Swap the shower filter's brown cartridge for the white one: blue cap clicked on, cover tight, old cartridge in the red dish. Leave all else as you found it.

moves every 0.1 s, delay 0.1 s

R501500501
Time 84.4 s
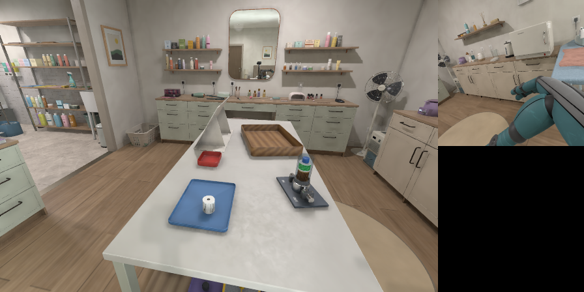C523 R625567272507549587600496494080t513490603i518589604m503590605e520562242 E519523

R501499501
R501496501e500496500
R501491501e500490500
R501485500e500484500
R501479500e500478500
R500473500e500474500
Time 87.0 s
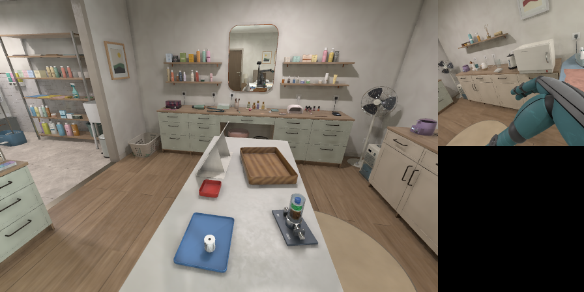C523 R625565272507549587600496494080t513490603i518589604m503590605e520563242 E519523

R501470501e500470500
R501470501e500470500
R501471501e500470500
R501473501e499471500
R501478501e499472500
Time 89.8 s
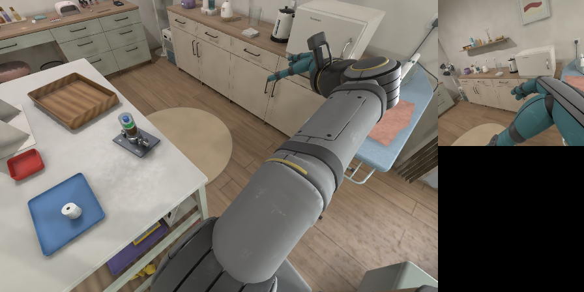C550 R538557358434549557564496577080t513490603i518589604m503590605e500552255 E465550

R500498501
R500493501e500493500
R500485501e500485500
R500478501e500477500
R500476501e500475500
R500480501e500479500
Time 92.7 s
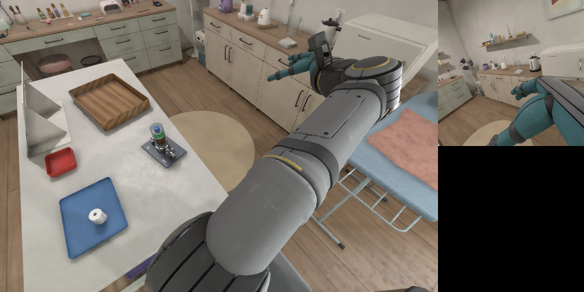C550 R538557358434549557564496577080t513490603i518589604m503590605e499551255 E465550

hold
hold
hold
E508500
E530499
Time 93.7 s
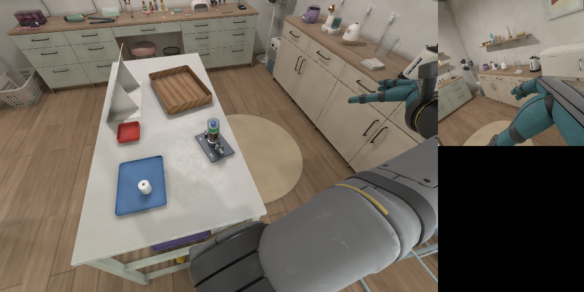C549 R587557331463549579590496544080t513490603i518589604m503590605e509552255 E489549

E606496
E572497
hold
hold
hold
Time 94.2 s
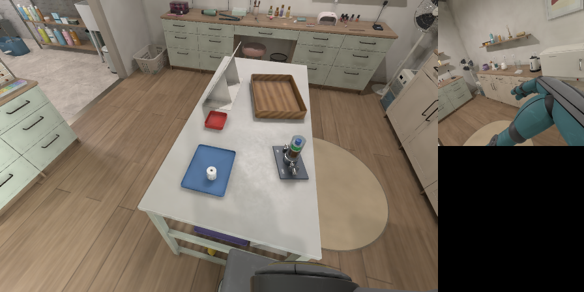C548 R622557283502549587600496500080t513490603i518589604m503590605e519552248 E515548

hold
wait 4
R503502504499499502500
R505506510497497505500e510496496
R508511518495494509500e518492493
R511516527492492513500e527489491
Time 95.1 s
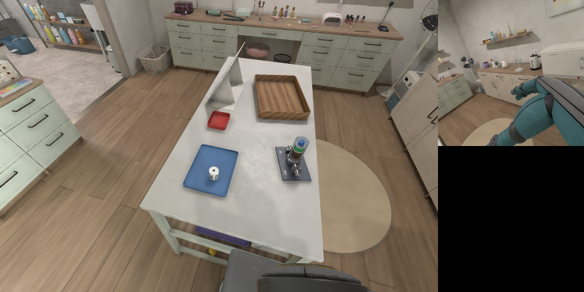C548 R623558283500550587600499501080t513490603i518589604m503590605e520552248 E516548

R514522535489491516500e537487491
R516529544485489518500e546487494
R516535553482489520500e555489500
R515542563478488520500e561491508
R512549572474489519500e565495518
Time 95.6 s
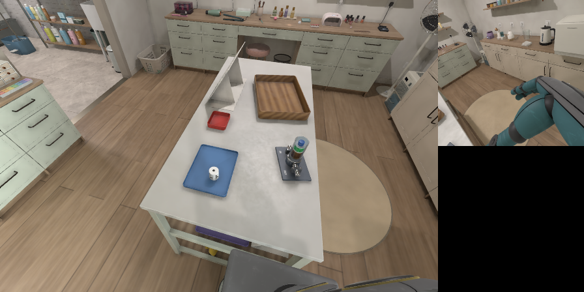C548 R628569298475561575596523513080t513490603i518589604m503590605e535547245 E516548

R507555580470490516500
R501559587468491511500
R494563593467492506500e555516555
R485565597467494500500
R475566600469495493500
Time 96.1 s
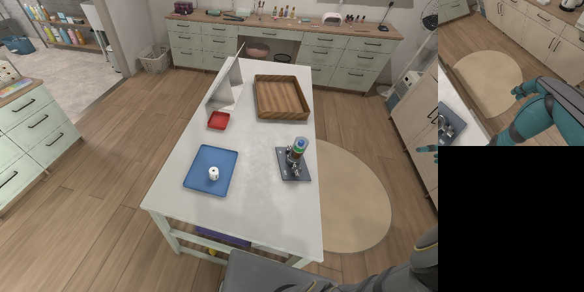C548 R628591328454579541588546511080t513490603i518589604m503590605e560547257 E516548

R465565600472495487500
R456563596476495483500
R449560590481495480500
R443555583486495478500
R441549573491495477500e474544556
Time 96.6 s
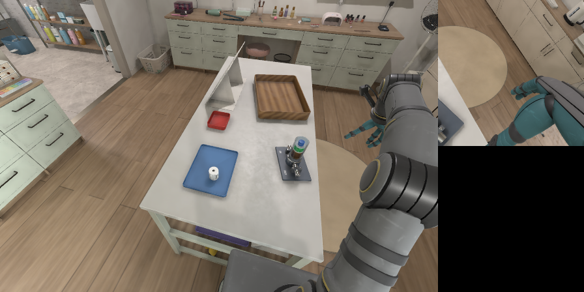C548 R614616364468594507595532502080t513490603i518589604m503590605e568561286 E516548

R441542563495495478500e471542546
R445536551498496480500e472538536
R452529540500496483500
R461522529501497487500
R473514519
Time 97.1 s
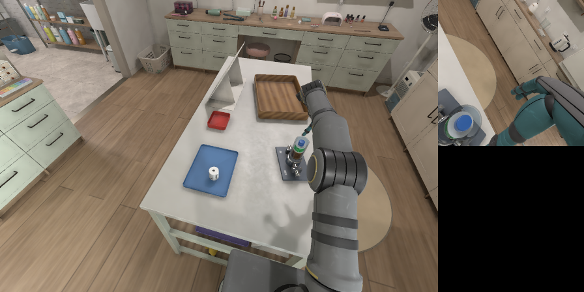C548 R594632386494600499600506506080t513490603i518589604m503590605e557578304 E516548

R485508511501498495500
R494503505501499498500
hold
R500500500
hold
hold
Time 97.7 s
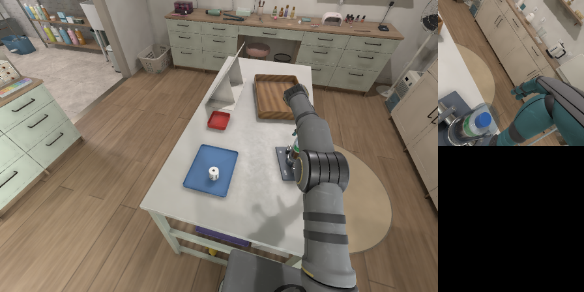C548 R589635390500600500600500508080t513490603i518589604m503590605e553582307 E516548

R501510503t500501501i500499501m500498500
R502522505t500507501i500493501m500493500
R502534506t500505501m500499500
R502540504t500509502i500494501m500496500
R501537502t500503500i500504499
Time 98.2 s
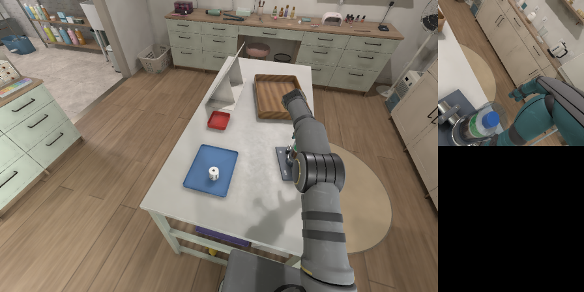C548 R589642391500600500600500508075t513495604i518580607m503586605e553585308 E516548

R501529501t500508500i500501498m500491500
R501518500t500509499i500497498m500488500
Rt500511500i500493499m500488500
Rt500510500i500491499m500488500
Rt500499500i500496500m500495500
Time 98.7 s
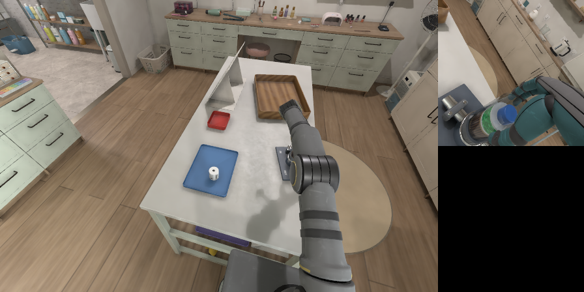C548 R589651391500600500600500508056t513506604i517575605m503573605e553589310 E516548

Ri500496500m500501500
Rt500512499i500494500m500497499
Rt501527496i500487499m500493498
Rt502536493i500480498m500488498
hold
Rt503535492i499478497m501486498
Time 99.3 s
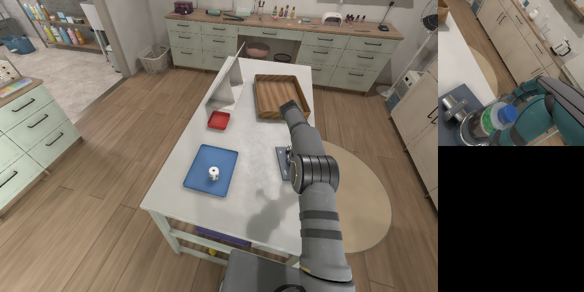C548 R589651391500600500600500508051t512508605i518572606m503571605e553589310 E516548

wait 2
R501499500500488500500
R501499501500476500500
R501499500500460500500
R501500501500447500500e519456473
R500500501500439500500
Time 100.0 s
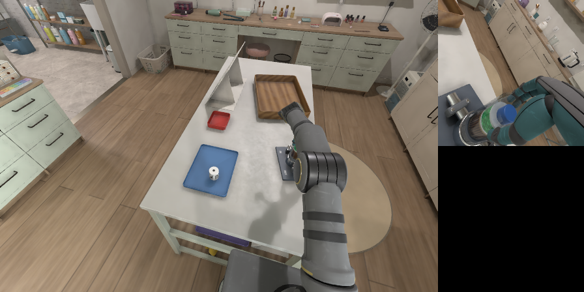C548 R589651392500600500596500527051t516507605i516571605m503570605e554582307 E516548

R500500501500435501500t497536491m501490498
R499501500500434501500
R499501500501434501500
R499501500501434500500
R500500500501434500500t500535491m501487497
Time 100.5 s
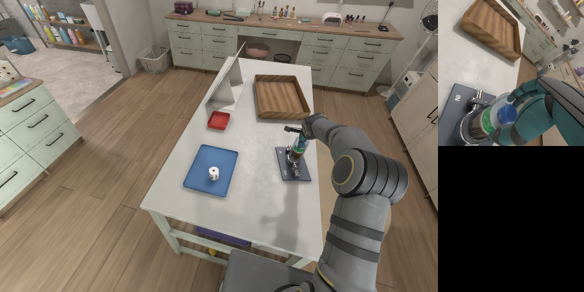C548 R589651392499600498545502589051t513508605i517571605m503571605e569572297 E516548

R501500500501434501500
R502499501502435502500
R503499501502439502500
R503499500502446502500t502527495i500484498m501491499
R502500500501462502500t500510500i500495500m500497500
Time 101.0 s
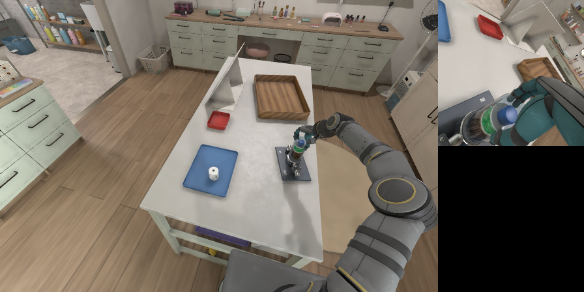C548 R588651392501600499461502592051t511507604i517570605m503570605e590590293 E516548

Rt498500500i499501500m499501500
Rt498500500i499502500m499502500
R501500499t498499500i499502500m500503500
Rt498499500i500503500m500503500
Rt499495499i500505500m500505500
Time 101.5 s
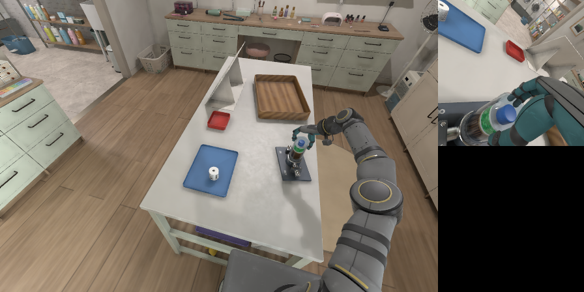C548 R589651391500600500433500575055t512504605i517573605m503572605e588600299 E516548

Rt500497500i500505500m500503500
Rt501499500i500502500
Ri500499500m501500500
Rt501502500
Rt501501500
Rt501501500
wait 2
R500499501500518500500t500497500i501502500m500503500
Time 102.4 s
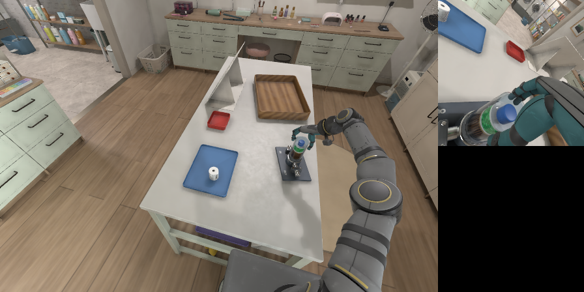C548 R589651391500600500433500574061t512503604i517576606m504576605e588600299 E516548

R500499501500537500500e516466474
R500500500500555500500
R499501498500565500500i500501500
R499502498500571500500
R501501498501574500500
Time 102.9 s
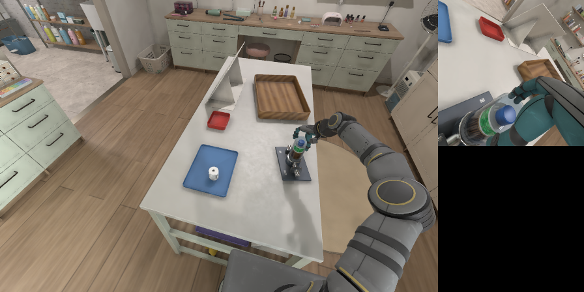C548 R588651392501600498475502597066t512500604i518578606m504579605e589587292 E516548

R503497499502576499500
R505492501503577498500
R504490502504577497500
R503491503503576497500t500503500i500498500m500497500
R501493503502571496500t500504500i500499500m500499500
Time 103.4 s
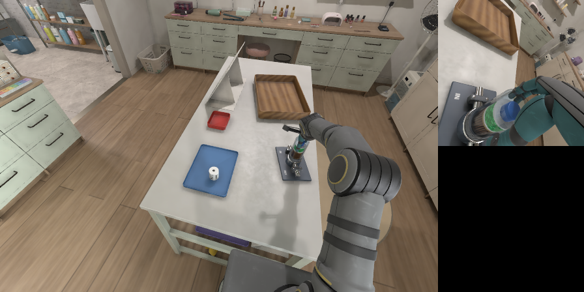C548 R589652391497600497568504573066t512500604i518579606m504579605e563574300 E516548

R499496502501564497500t500502500m500498500
R497498500500545498500t501505500i500499500m500499500
R496499499500526499500t502514501i500493501m500496500
Rt502521500i499488501m500493500
Rt501500500i500500499m500498500
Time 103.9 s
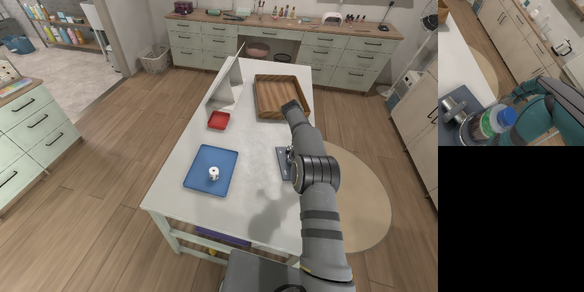C548 R590651392499600501600501506060t511503604i518576606m504576605e554590310 E516548

Ri500505499m500495500
R501500499499501500500t502502500i500503500m500499500
Rt502513500i500495501m500496500
Rt502522498i500488500m500494499
Rt501523498i500487500m500493499
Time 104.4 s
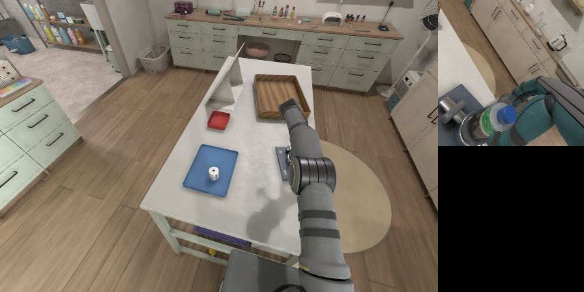C548 R589651391500600500600500502056t512505605i518575606m504572605e553592311 E516548

Rt501523497i500489499m500491498
Ri499489499m500490498
R501500500500498500500
R501499500500484500500m500491499
R501499500500467500500e506456482
R501499500500449500500
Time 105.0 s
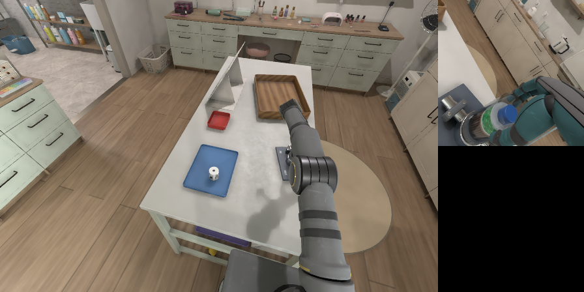C548 R589651392500600500600500509052t512507605i517571606m503571605e553591310 E516548

R500499499500437500500
R500500499500429500500
R499501499500425500500
R499501499501424500500
R499501499501423500500
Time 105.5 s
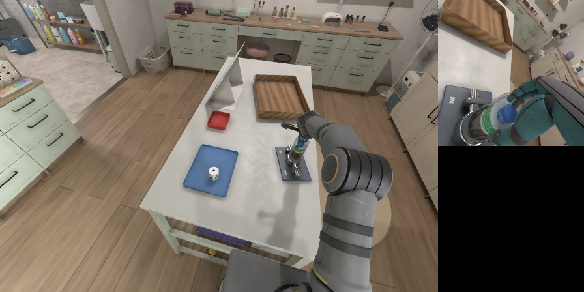C548 R589651392499600498558502581052t513507605i517572606m503571605e562573300 E516548

R499500500502423501500
R501498500502424502500
R502497501502427502500
R503498501503433503500t501518498i501490500m501491499
R502499500502450503500t500509500i500497500m500497500
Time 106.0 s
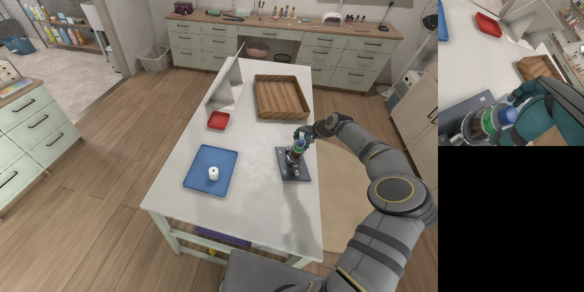C548 R588651392502600498463503593052t512506605i517571606m503571605e588586293 E516548

R501500499502470503500t498501500i499502500m500502500
Rt498501500i499503500m499503500
Rt498500500i499503500m500504500
Rt499499500i500503500m500503500
R500499499500499500500t499499500m500503500
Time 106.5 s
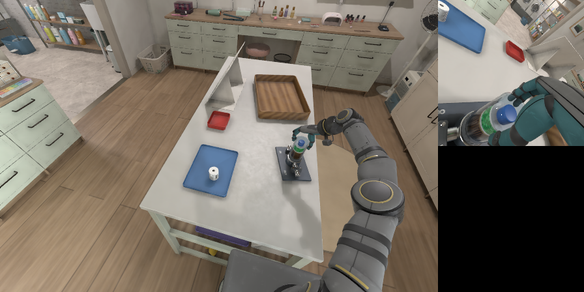C548 R589651391500600500433500575057t512504605i517574606m503574605e588599298 E516548

Ri500501500
Ri500499500
Rt500499500i500499500
R500500500t501499500i501500500m501500500
hold
Rt501500500
R500500500500501500500t501498500i500503500m500503500
R501499501500514500500t501497500
R501499500500532500500e515470477
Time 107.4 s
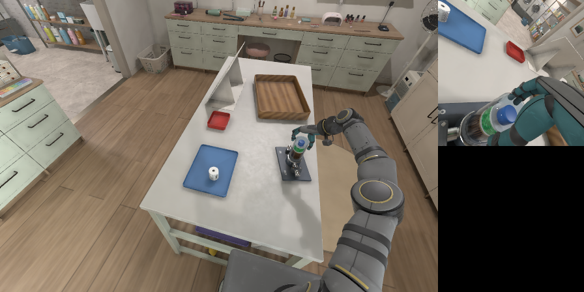C548 R589651391500600500434500575062t512502605i517577606m503577605e588599298 E516548

R500499500499551500500
R499501499500564500500
R499502498500571500500
R501501498501574500500
R504497499502576500500
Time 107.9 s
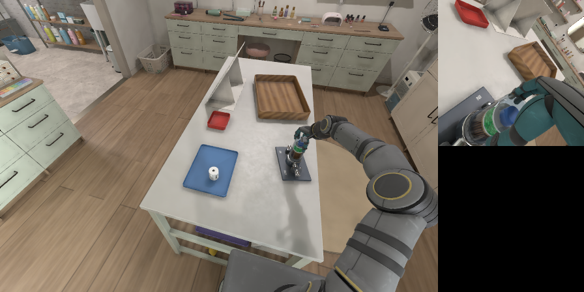C548 R588652391500600497500503600065t513500605i517578606m503578605e586582292 E516548

R505492501503576499500e423482525
R505490503504577498500e435504528
R503491503503577497500t500501500m500498500
R501494502502573496500t500502500i500501500m500499500
R499496501500566497500t499500500i500502500
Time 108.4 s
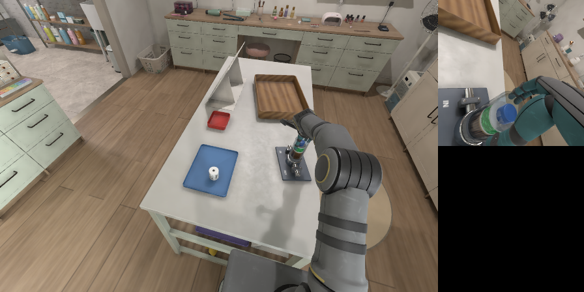C548 R590651391497600499585503553065t513500605i517578606m503578605e560575301 E516548

R497498500500549497500t500502500i500501500m500499500
R496499499499530498500t501511500i500494500m500496500
R497500499499514499500t502520500i500488501m500493500
Rt501522499i500486500m500493500
Rt501515500i500493500m500496500
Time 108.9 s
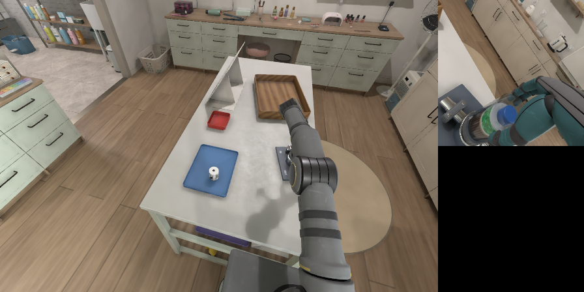C548 R589650392500600500600500503053t512507605i517573606m503573605e554592311 E516548

R501500499t502518499i500491500m500496500
Rt502520498i500489499m500493499
R501500499500499500500t502522497i500488499
R501500500500487500500
R501500500500471500500
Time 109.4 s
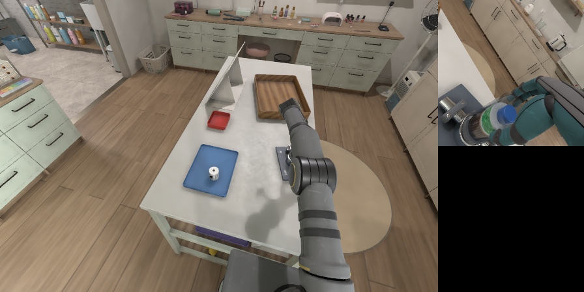C548 R589650391500600500600500502052t512507605i518572606m503572605e554592311 E516548

R501500500500452500500
R501500499500438500500t502522497m501494499
R500500499500430500500
R500501498500425501500e550470466
R499501499500424500500
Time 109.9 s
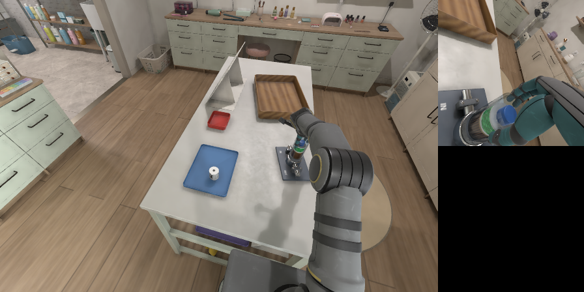C548 R589651392499600499576501565052t513507605i518571606m503571605e558575303 E516548

R499501499501423500500
R499500500501423500500
R500498500502423501500
R502498501503426502500
R503497501503430503500t502518498
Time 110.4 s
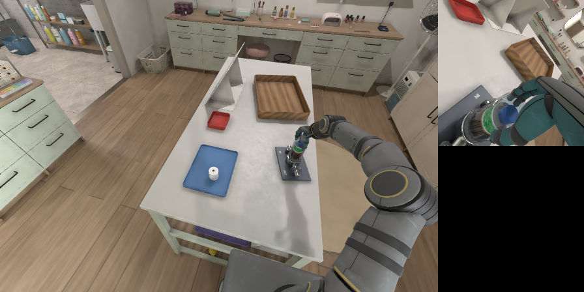C548 R588651391502600497485503599052t512508605i518573606m503573605e584580293 E516548

R502498500503445503500t501509500i499494500m501497500
R501499499t499501500i500501500m500501500
R500500499501483502500t498501500i500503500m499503500
Rt498500500i500503500m499503500
Rt498499500i500503500m500503500
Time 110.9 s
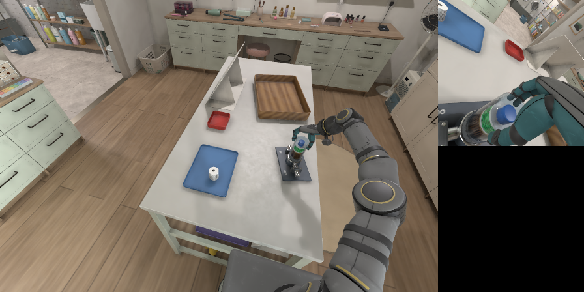C548 R589651391500600500434500575055t514506605i518574606m503573605e588599298 E516548

Ri500502500
Rt498500500i500499500m500501500
hold
hold
R501499500500518499500t499496500i500503500m500503500
R501499500500537499500t500495499e516464473
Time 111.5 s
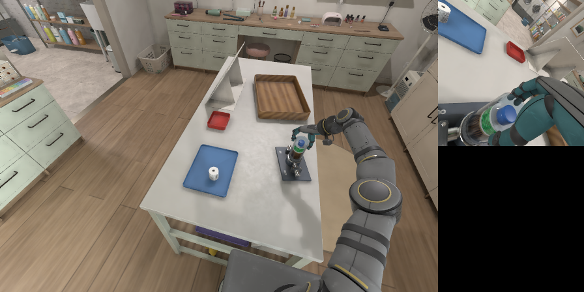C548 R589651391500600500433500575058t512504605i518574606m502575605e588600299 E516548

R500500499500555499500t500495499m501503500
R499501498500566500500t501498500
R499502498501572500500i500501499
R502501498502575500500
R504496499503576500500t501501500
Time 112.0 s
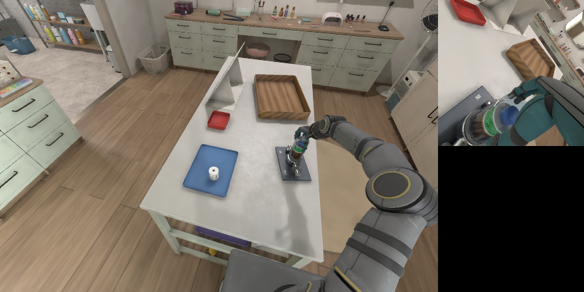C548 R588652391501600496504504600066t512499605i518578605m503579605e585581292 E516548

R505491501504576499500
R504490503504577498500
R503491503503576497500t500502500i500498500m500498500e452528532
R501494503501571497500t500504500i500496500e468546534
R499496501500564497500t500502500i500498500
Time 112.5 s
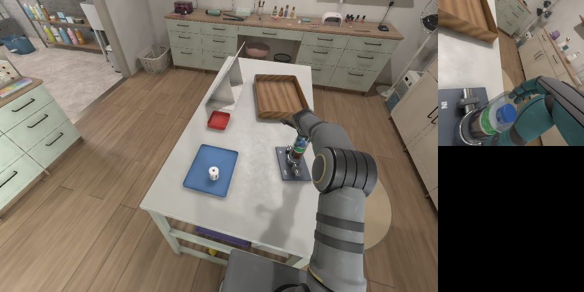C548 R590651391498600500587502550064t513501604i518577605m503578605e559575302 E516548

R498498500500546498500
hold
R497500498t502502500
Rt501503500i500496500m500497500
Rt500506500i500493500m500495500
